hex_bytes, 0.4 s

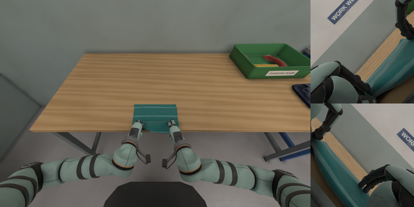R 74 525 251, -8 84 54, -13 -55 83, 48, tips 13 9 104, 18 70 105, 4 69 105. L -69 517 264, 7 84 55, -11 55 -83, 0, tips 15 -29 106, 22 -40 105, 4 -42 106. Base. Head 0 43. Camera 541, 0 78 62, 100 0 0

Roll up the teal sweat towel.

7E787E870800800800670800800800800800800800800800800800800800800800FFF800800800800800800800800800800800800800800
